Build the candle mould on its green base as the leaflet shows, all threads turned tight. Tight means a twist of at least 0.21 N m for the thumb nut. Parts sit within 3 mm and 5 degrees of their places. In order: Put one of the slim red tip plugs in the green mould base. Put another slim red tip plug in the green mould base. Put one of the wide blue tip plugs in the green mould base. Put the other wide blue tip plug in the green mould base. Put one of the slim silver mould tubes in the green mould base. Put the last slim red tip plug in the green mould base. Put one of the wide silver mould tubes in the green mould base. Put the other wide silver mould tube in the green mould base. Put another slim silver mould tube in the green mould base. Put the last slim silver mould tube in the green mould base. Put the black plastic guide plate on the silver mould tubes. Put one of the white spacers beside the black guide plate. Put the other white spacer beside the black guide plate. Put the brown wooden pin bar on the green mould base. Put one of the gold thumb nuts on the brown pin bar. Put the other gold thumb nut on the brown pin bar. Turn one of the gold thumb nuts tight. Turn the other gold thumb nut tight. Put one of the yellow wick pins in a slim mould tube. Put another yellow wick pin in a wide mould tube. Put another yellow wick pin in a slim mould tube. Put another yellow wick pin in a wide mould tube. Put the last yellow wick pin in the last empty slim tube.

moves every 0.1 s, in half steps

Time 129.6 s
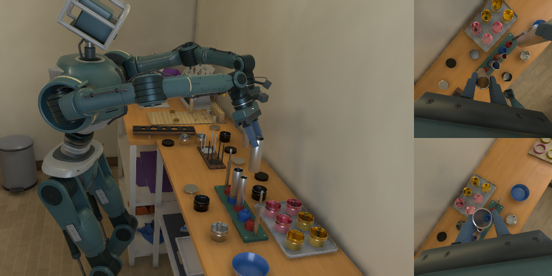C525 R558631530544586476453500412039e473583499 L555629572519597482431500427027e495585637

R498590501
R497602503
R495608504
R497602503503500501500
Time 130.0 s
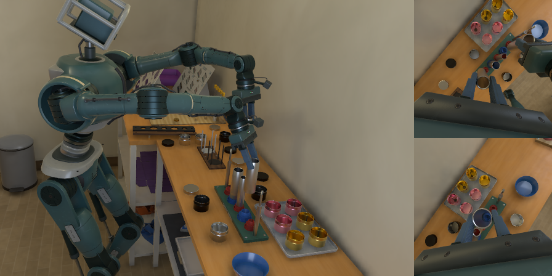C525 R558653530544586476453500412039e476592498 L555630572519597482431500427027e495585637

R497590503
R497570503
R499538503
hold
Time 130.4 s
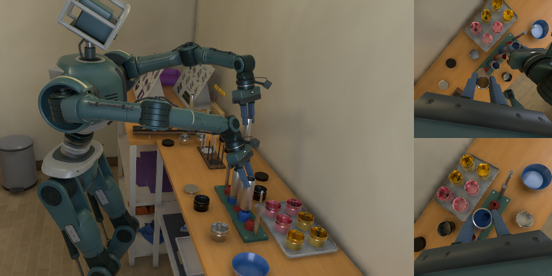C525 R558669531544587477452501412039e477600498 L555630572519597482431500427027e495585637

hold
R498498501
R500502500
R501512497
R501524497
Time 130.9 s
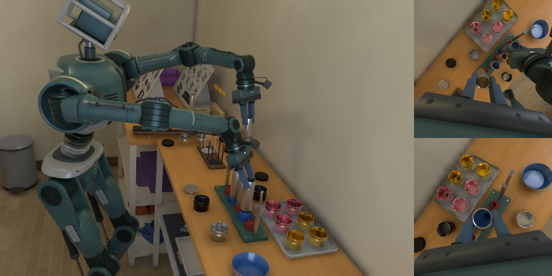C525 R558670531544587477452501412039e477601499 L555630572519597482431500427027e495585637

R501528497
R500526500
R498516501
hold
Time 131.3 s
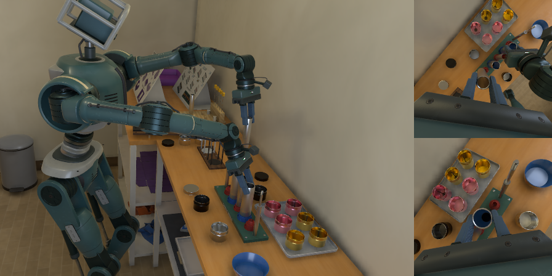C525 R558675530544587477452501412039e478603499 L555630572519597482431500427027e495585637

hold
R500502500500498500510
R500502500500498500509
hold
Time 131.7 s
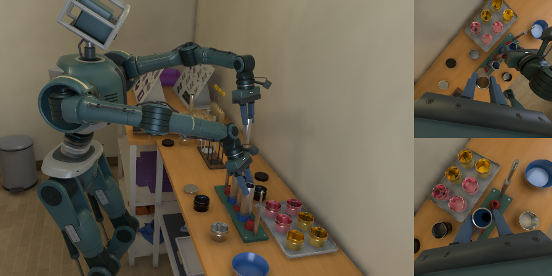C525 R558675530544587477453501412048e478604499 L555630572519597482431500427027e495585637

R500500500
R500496500 L498504501
R500472500 L493530498
R499446498 L486560496
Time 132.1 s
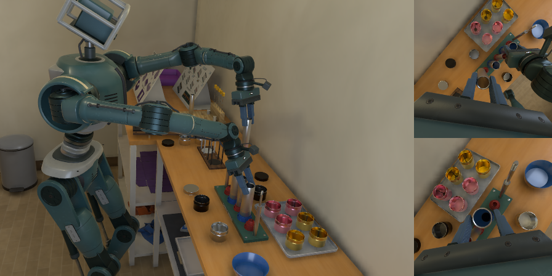C525 R558673530544587477453501412048e478602498 L554632572519597482431500427027e495586638

R495426485 L481586494
R490418470500502500500 L477602495e509534516
R488426464 L475610494
R487446468 L477604493501500502500
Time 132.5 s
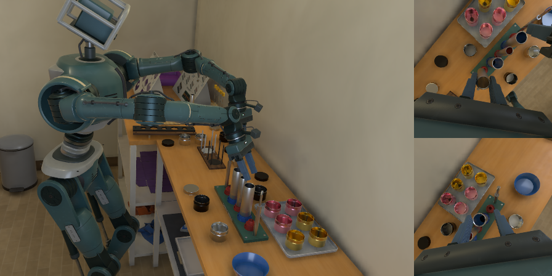C525 R556656525544587477453501412048e474594492 L550654571519597482431500427027e497594642

R494472483 L479590494
R500492494 L484570495
L491540499
L497512499
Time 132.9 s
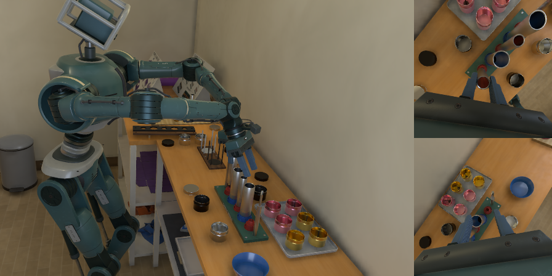C525 R555653523544587477453501412048e472592490 L546670570518597483432500427027e498602642

hold
hold
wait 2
L501512496e500500494
L500524494e501504489
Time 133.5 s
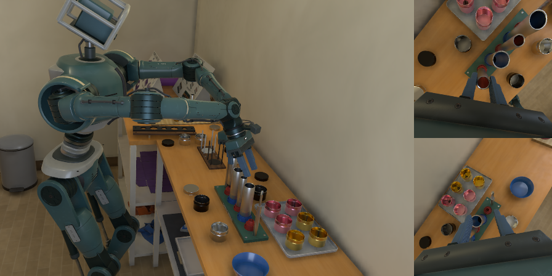C525 R555652523544587477453501412048e472592490 L547671569518597483432500427027e498602641

L501530496502500499500
L499526498
L501516502
hold
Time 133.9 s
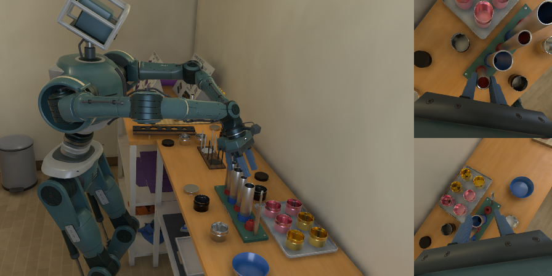C525 R555653523544587477453501412048e472592490 L546676568518597483431500427027e498604640

hold
hold
L500502500500500500510
L500502500500500500509
hold
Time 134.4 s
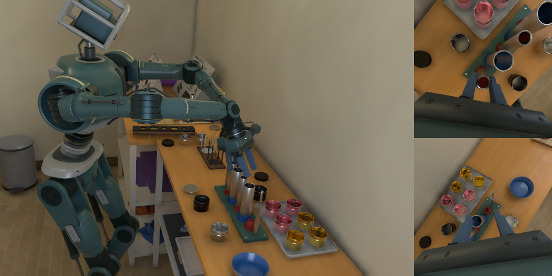C525 R555652523544587477453501412048e472592490 L547676569518597483432500427027e498604640

hold
hold
hold
L500482500
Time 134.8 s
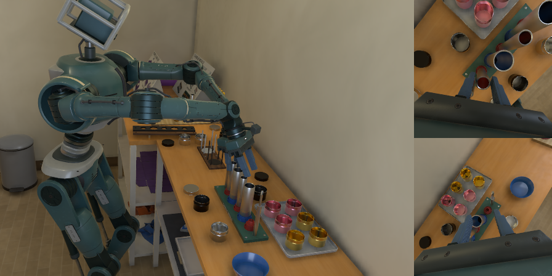C525 R555653523544587477453501412048e472592490 L547676569518597483432500427036e498605640

L500454500
L501424504499496498500
L501406508501490496500
L501418534501484496500e488446533
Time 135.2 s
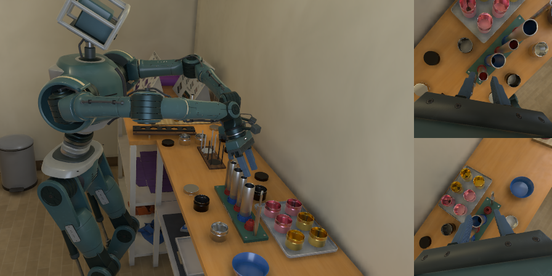C525 R555653523544587477453501412048e472592490 L547661569520596484434501425036e497597642

L497454573499482496500e486460566
L493482601499480496504e480478593
L493496612499482496500e475488597
L493500612499482496500e468492595
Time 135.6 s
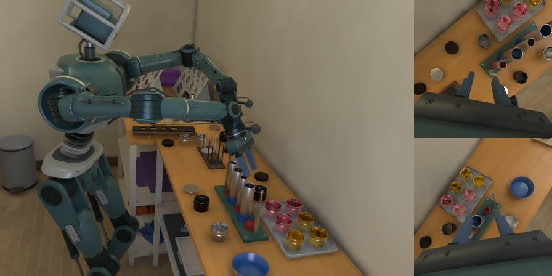C525 R555653523544587477453501412048e472592490 L545654589526596486446503416040e493591661

L493500607499482496500e464500590
L493500607499482496500e460500583
L493500612501482496500
L492498610501482496500
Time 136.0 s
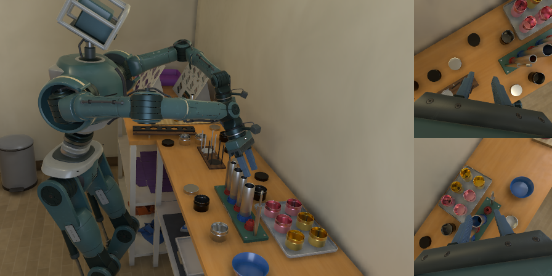C525 R555653523544587477453501412048e472592490 L544654614531594489458503409040e483591680

L494500609499480496500
L495500611499480496500
L493500612499482496500e440514562
Re499494504 L492498610501482496500e441514557
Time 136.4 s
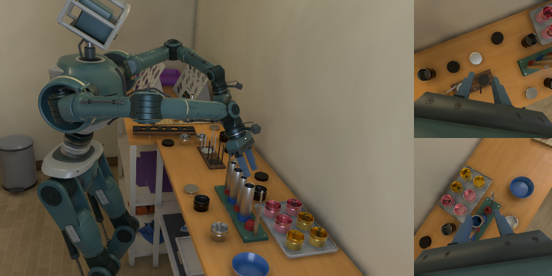C525 R555653523544587477453501412048e472592490 L542654639536593493472503404040e470594696

L493498607501482496500e442520548
L494498609499482496500e439524545
R498502501 L495498611499482496500e438528542
L492500610501480496500e442526534
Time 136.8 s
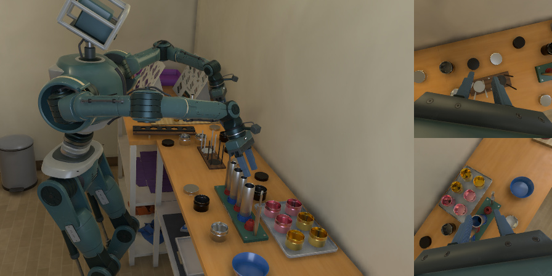C525 R555653523544587477453501412048e472591491 L540654663539592498486504401040e456600706

L492500610501480496500e444524529
L495498611499482496500
L494498609499482496500
L494500609501482496500
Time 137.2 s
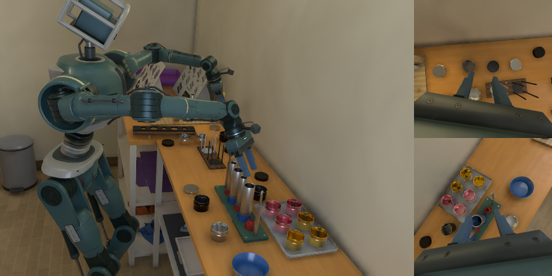C525 R555652523544587477453501412048e472591491 L538653688542591503500503400040e444605712

L494500609501482496500
L493500612501480496500
L492498610500480494500
L494498609500482494500
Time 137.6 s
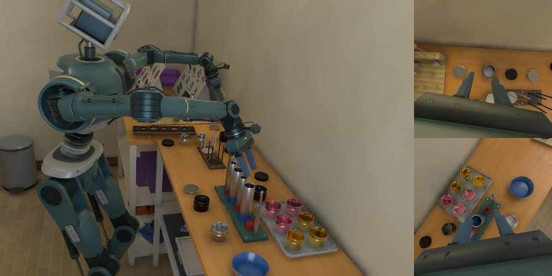C525 R555653523544587477453501412048e472591491 L536653713545589509515502401040e437609714

L493498612499482496500
L492500610499482496500
L494498609501482496500
L494498603501482496500
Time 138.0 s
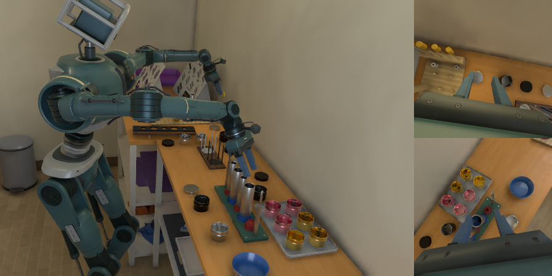C525 R555653523544587477453501412048e472591491 L534653738546588514528501404040e436610714

L495498586501484496500
L497498556501490497500
L497500524
L499500504
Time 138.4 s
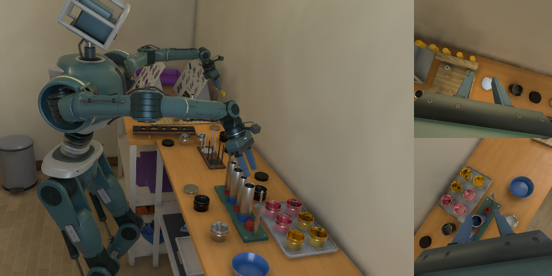C525 R555653523544587477453501412048e472591491 L533653751546587518536500407040e438609714

hold
hold
B500502504
B498509517
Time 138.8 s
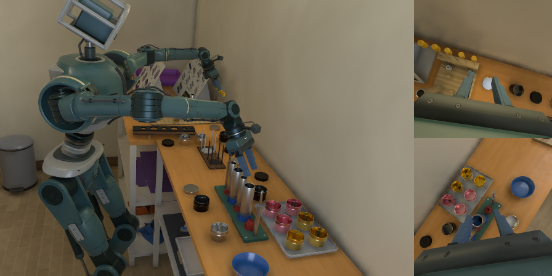C525 R556653525544587478453501412048e473591491 L532653752546587519537501407040e437609714

B496517533
B495523544
B495525547
B495523543
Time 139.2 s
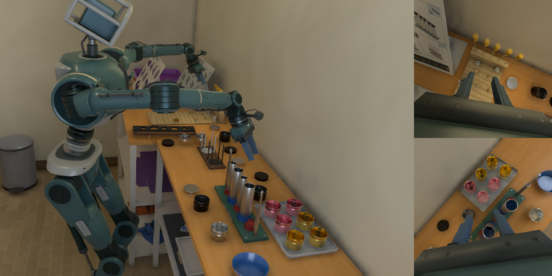C525 R561652557547587483466501406048e482591510 L507653779543587525549500413040e420609727

B496517532
B498508515
hold
L504496494500500500500
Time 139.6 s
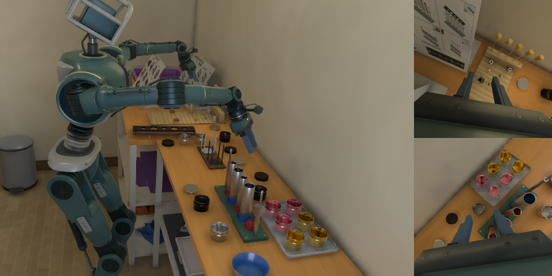C525 R562653566548587485469501405048e486591520 L498653787543587526552500415040e411609733

hold
hold
hold
hold
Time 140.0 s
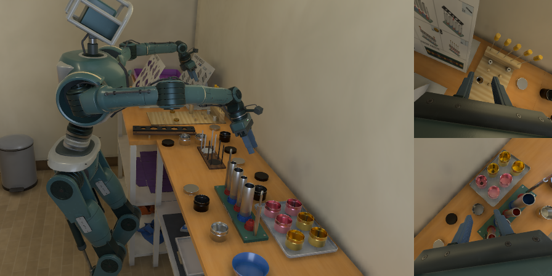C525 R562652566548587485469501405048e486591519 L499653786543587526552500415040e412609732

hold
hold
L500536500
L501572497
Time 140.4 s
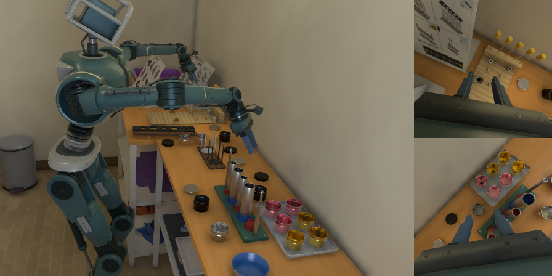C525 R562652566548587486470501405048e486591519 L499658786543587526552500415040e412609732

L499586498
L499578496
L499546498
hold
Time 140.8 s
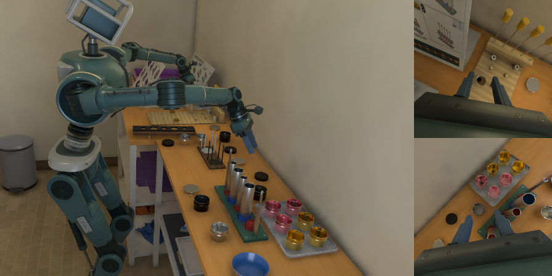C525 R562652566548587485470501405048e486591519 L499671786543586526552500415040e413610732

hold
hold
L498520501
L496538499498500501500
L498544501
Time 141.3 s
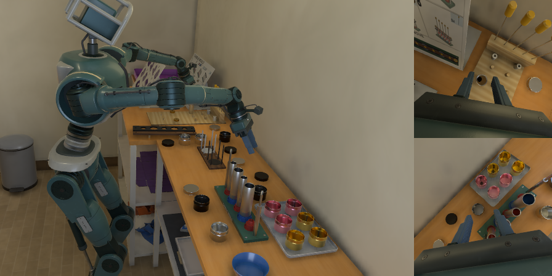C525 R562653566548587485470501405048e486591519 L498676786542587526552500415040e413611732

L500540500
L500524500
hold
hold
L500500500500500500460
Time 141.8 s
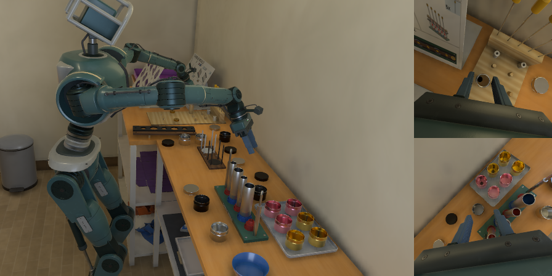C525 R562652566548587485470501405048e486591519 L498681786542587526552500415040e415611732

L500500500
hold
hold
hold
